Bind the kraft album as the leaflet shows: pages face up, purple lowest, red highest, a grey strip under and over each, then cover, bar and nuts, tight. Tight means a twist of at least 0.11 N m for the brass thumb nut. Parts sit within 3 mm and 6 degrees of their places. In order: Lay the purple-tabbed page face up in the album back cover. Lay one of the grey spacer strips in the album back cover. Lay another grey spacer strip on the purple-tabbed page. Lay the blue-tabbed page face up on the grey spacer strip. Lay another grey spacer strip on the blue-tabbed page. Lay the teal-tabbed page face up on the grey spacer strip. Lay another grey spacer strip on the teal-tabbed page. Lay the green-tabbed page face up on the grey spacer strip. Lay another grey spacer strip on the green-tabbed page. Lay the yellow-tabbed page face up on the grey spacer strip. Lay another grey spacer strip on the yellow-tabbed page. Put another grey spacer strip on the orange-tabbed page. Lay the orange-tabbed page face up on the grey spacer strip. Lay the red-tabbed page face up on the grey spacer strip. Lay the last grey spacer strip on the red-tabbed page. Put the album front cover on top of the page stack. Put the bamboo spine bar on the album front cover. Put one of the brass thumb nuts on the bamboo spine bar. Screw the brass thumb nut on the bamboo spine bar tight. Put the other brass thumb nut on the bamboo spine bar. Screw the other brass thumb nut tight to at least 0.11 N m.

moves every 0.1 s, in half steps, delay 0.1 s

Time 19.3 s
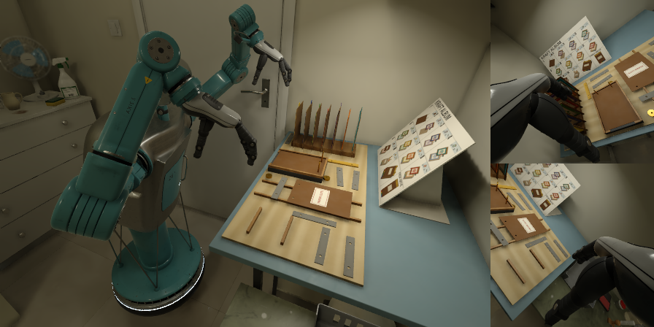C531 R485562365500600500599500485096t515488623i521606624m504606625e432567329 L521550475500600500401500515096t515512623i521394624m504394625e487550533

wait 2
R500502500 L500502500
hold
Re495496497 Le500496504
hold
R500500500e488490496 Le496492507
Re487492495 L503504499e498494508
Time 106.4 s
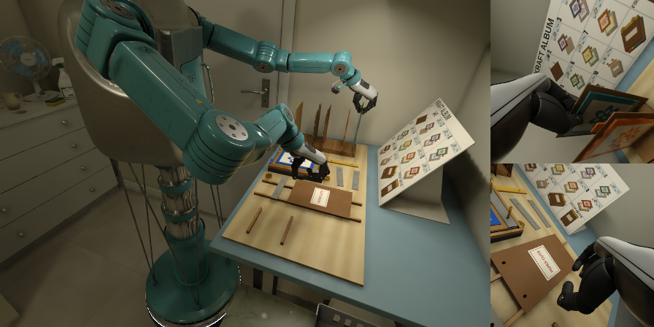C531 R544605399500600500599500489013t517527607i517567608m506544574e486543337 L615581487519591538409502541000t516461623i521448625m505447624e518534505

L468466427
L461456415
L458446407
L456444406503502499500
L447452414511512497500
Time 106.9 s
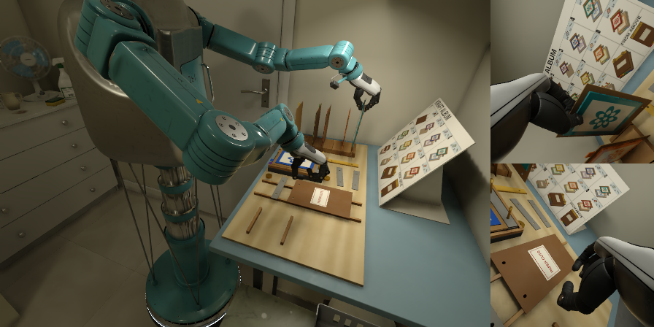C531 R544605399500600500599500489013t517527607i517567608m506544574e486543337 L606570467519591538409502541000t516461623i521448625m505447624e517534503

L436462427519524494500
L427478445528534490500
L425490462536542487500
L427502476540548487500
L429506486543552486500e491506549
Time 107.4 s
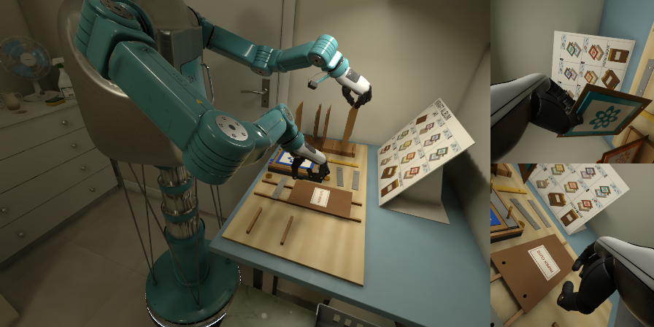C531 R544605399500600500599500489013t517527607i517567608m506544574e486543337 L588563451542576550426496567000t516461623i521448625m505447624e516538506

L435512500544554484500
L440516512545554483500
L445522519547556484500
L448526523547556484500
L450530524547554484500
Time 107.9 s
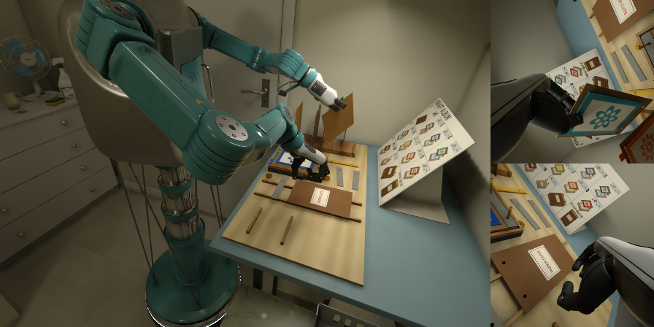C531 R544605399500600500599500489013t517527607i517567608m506544574e486543337 L573566453577546545464473589000t516461623i521448625m505447624e512538522

L448534523546554485500
L450536524544554484500
L451536525545554483500e473480561
L451538525545552483500e474480554
L452540523544552484500e474480550
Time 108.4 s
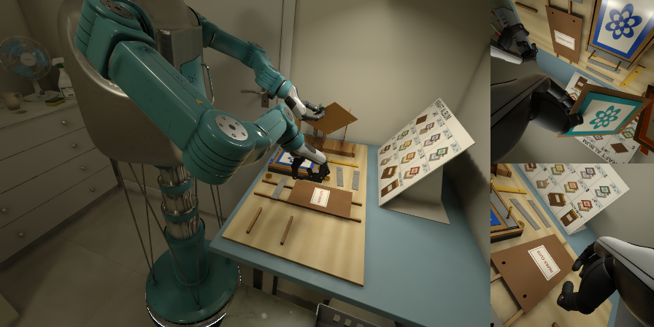C531 R544605399500600500599500489013t517527607i517567608m506544574e486543337 L562573458596521519497443582000t516461623i521448625m505447624e506536535

L452542523544552484500e474482547
L454540524542554483500e475476544
L454542524542552483500
L457542523542552483500
L458542521541550485500
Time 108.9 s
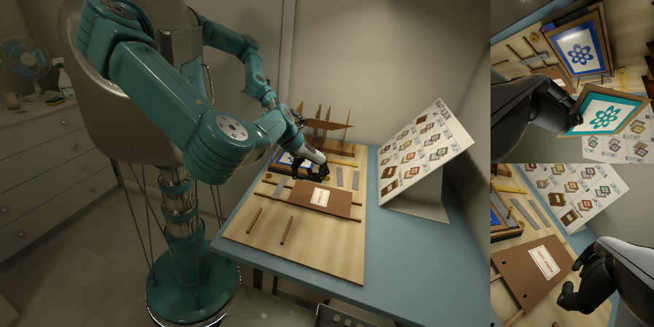C531 R544605399500600500599500489013t517527607i517567608m506544574e486543337 L548585462596506473519413546000t516461623i521448625m505447624e498529548

L460542520541548485500
L462542517539546486500
L465542516536544487500
L468540515533540488500
L470538514531536487500
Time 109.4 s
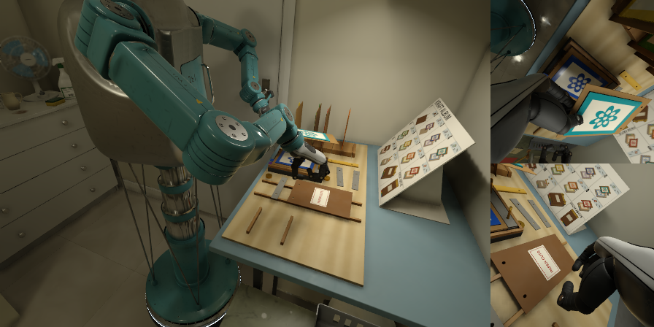C531 R544605399500600500599500489013t517527607i517567608m506544574e486543337 L539595465580510441519402509000t516461623i521448625m505447624e496526551

L477534510525530490500
L480528508520524492500e497502501
L487518504514518494500e496504503
L492510503509510496500
L497504501504504500500
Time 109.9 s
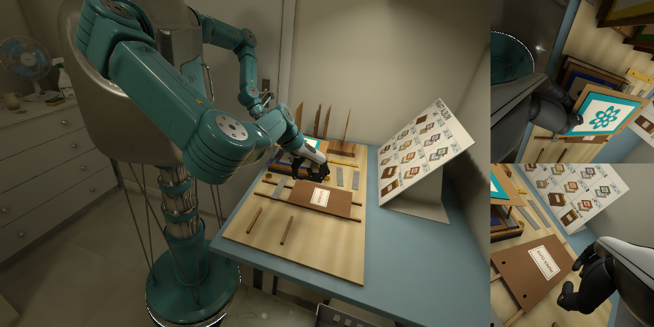C531 R544605399500600500599500489013t517527607i517567608m506544574e486543337 L533602467566516427510401487000t516461623i521448625m505447624e496525552

hold
L500500500500500500500
Lm500511494
hold
L500502500497500501500
L500506500495498506500
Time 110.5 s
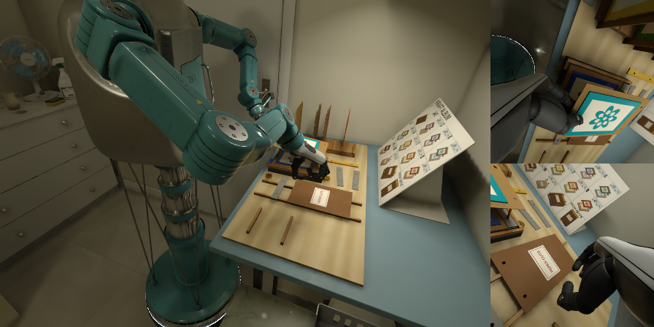C531 R544605399500600500599500489013t517527607i517567608m506544574e486543337 L533602467566517426510401486000t516461623i521448625m503448624e497525552

L499512502493498510500
L499514502493498510500
L499512502
L500508500
L500508500
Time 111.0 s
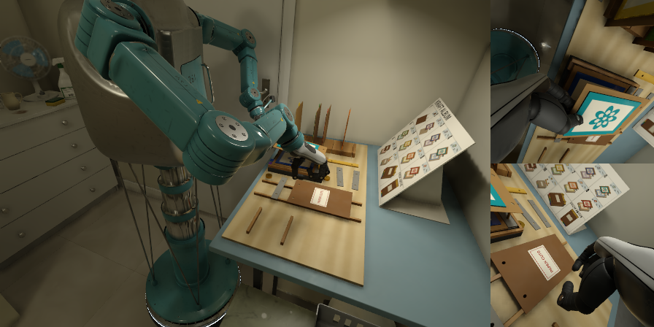C531 R544605399500600500599500489013t517527607i517567608m506544574e486543337 L533605467565517426516402491000t516461623i521448625m503448624e496526552

L500508500
L500506500
L500504500
L500504500
hold
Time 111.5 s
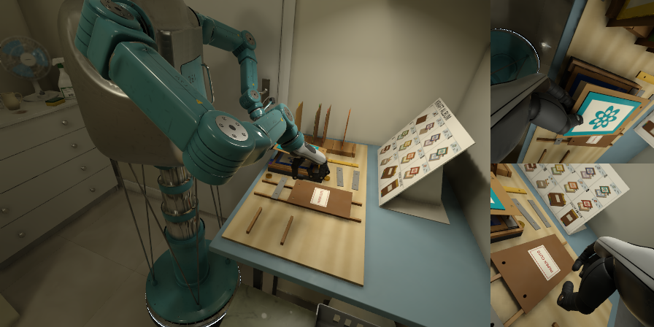C531 R544605399500600500599500489013t517527607i517567608m506544574e486543337 L533607467565518426516402491000t516461623i521448625m503448624e496527551

L498502499
hold
L499502497
hold
hold
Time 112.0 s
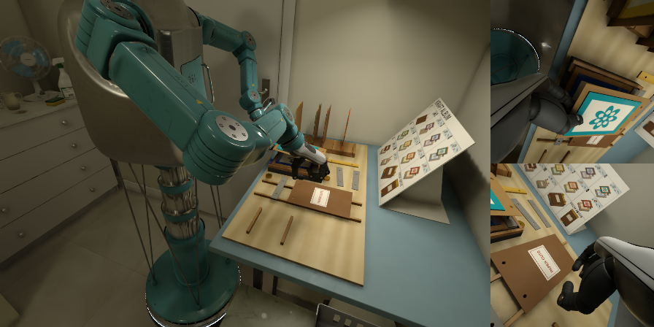C531 R544605399500600500599500489013t517527607i517567608m506544574e486543337 L533607467565517426516402491000t516461623i521448625m503448624e496528551

L504500502
L503504504
L499508502
L498508499
hold
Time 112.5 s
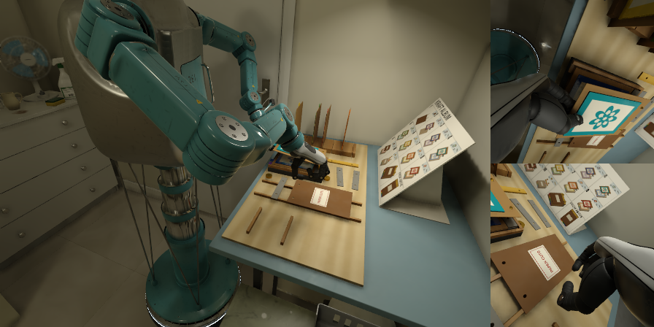C531 R544605399500600500599500489013t517527607i517567608m506544574e486543337 L533609467565517426516402491000t516461623i521448625m503448624e496529551

L500502500499498502500
hold
L500500500500500500500t504463479
hold
L500500500
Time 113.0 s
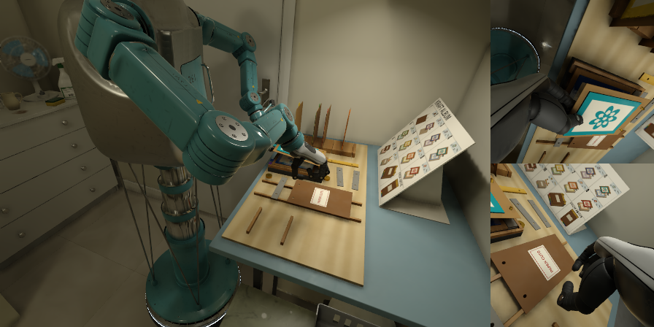C531 R544605399500600500599500489013t517527607i517567608m506544574e486543337 L533609467566518427517402491000t515461623i521448625m503447624e496529551

L500504500501500503500
L500508500
L500510500502500505500
L500512500504500506500
L502512501504500506500
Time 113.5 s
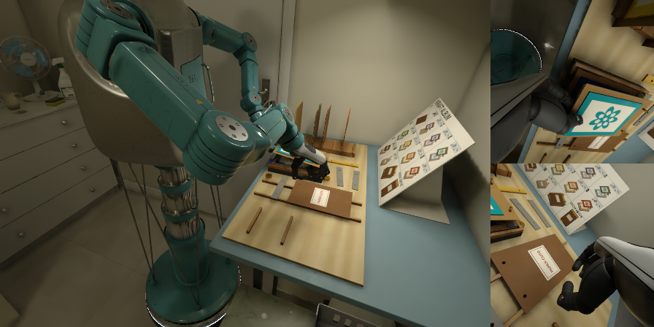C531 R544605399500600500599500489013t517527607i517567608m506544574e486543337 L533610467565520427520402490000t515461623i521448625m503447624e497529550

L500510500502500505500
L500506500
hold
L500500500502500501500
L500500500
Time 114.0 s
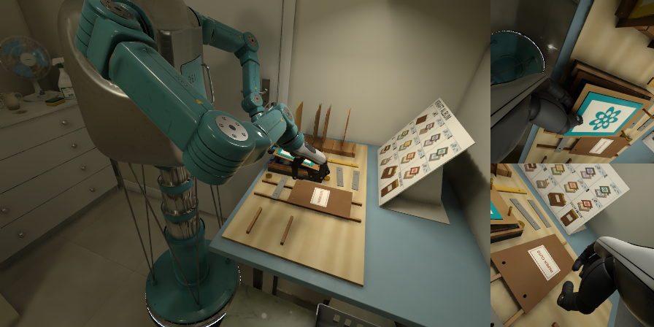C531 R544605399500600500599500489013t517527607i517567608m506544574e486543337 L533612467564523427523403489000t515461623i521448625m503447624e499528548

hold
hold
Lt502480491i498515493m501506497
L500500500t500499500i500501500m500501500
Lt500501500i502499500m500499500
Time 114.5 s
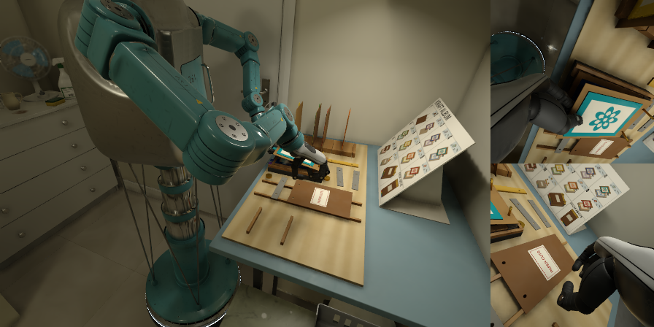C531 R544605399500600500599500489013t517527607i517567608m506544574e486543337 L533613467565524427523403489000t514461623i518448625m503447625e499528548

Lt501501500i503499500m500498500
Lt500501499i501499499m500498499
Lt500502499i500498499m500497499
Lt500506500i500492499m500494500
Li500492500m501494501
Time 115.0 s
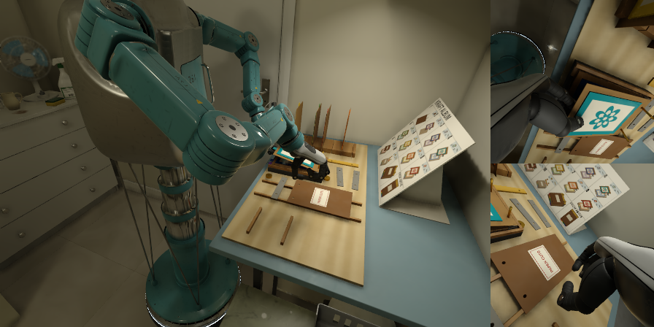C531 R544605399500600500599500489013t517527607i517567608m506544574e486543337 L533613467564524427523403489008t515466623i521443625m503442624e499528548

Lt500503501i500495501
Lt500500501
hold
L500500500502500501500
L500500500504500505500
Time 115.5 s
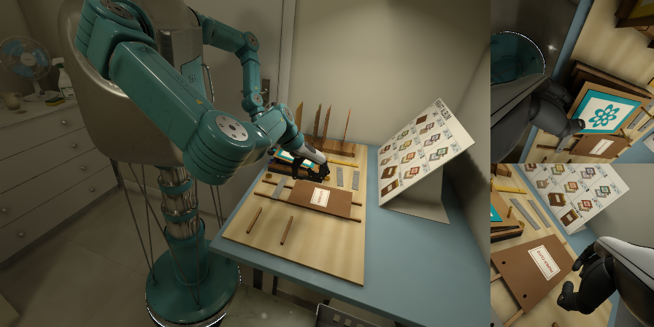C531 R544605399500600500599500489013t517527607i517567608m506544574e486543337 L533613467564524427523403488015t515468624i521438626m504438625e499528548

L500500500507500508500
L500500500511502510500e518480487
L498500499514502512500
L496500498515502514500e523478481
L493500501517502515500
